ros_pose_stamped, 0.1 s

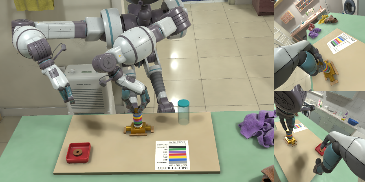R 734 -470 201, -3 23 -97, 98 18 1, 30, tips 24 24 133, 25 93 135, 8 54 93. L 805 -194 142, -1 1 -100, -26 -97 -1, 14, tips 23 -39 152, 34 -73 154, 8 -74 153. Camera 2145 -396 1103, -83 13 -54, 20 98 -8
right_pose: {position: {x: 0.7339, y: -0.4695, z: 0.2012}, orientation: {x: -0.637, y: -0.762, z: -0.077, w: 0.086}}
right_gripper: {position: 0.0295}
right_thumb: {thumb_x: 0.0243, thumb_y: 0.0237, thumb_z: 0.1334}
right_index: {index_x: 0.0247, index_y: 0.0931, index_z: 0.1347}
right_middle: {middle_x: 0.0082, middle_y: 0.0541, middle_z: 0.0930}
left_pose: {position: {x: 0.8051, y: -0.1936, z: 0.1423}, orientation: {x: -0.992, y: 0.129, z: 0.003, w: 0.006}}
left_gripper: {position: 0.0137}
left_thumb: {thumb_x: 0.0234, thumb_y: -0.0391, thumb_z: 0.1523}
left_index: {index_x: 0.0339, index_y: -0.0727, index_z: 0.1544}
left_middle: {middle_x: 0.0082, middle_y: -0.0738, middle_z: 0.1533}

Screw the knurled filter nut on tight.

right_pose: {position: {x: 0.7344, y: -0.4687, z: 0.2012}, orientation: {x: -0.637, y: -0.762, z: -0.076, w: 0.085}}
right_gripper: {position: 0.0297}
right_index: {index_x: 0.0247, index_y: 0.0931, index_z: 0.1346}
right_middle: {middle_x: 0.0080, middle_y: 0.0542, middle_z: 0.0923}
left_pose: {position: {x: 0.8055, y: -0.1932, z: 0.1422}, orientation: {x: -0.930, y: 0.368, z: 0.002, w: 0.002}}
left_gripper: {position: 0.0003}
left_thumb: {thumb_x: 0.0234, thumb_y: -0.0655, thumb_z: 0.1428}
left_index: {index_x: 0.0308, index_y: -0.0571, index_z: 0.1484}
left_middle: {middle_x: 0.0082, middle_y: -0.0622, middle_z: 0.1483}
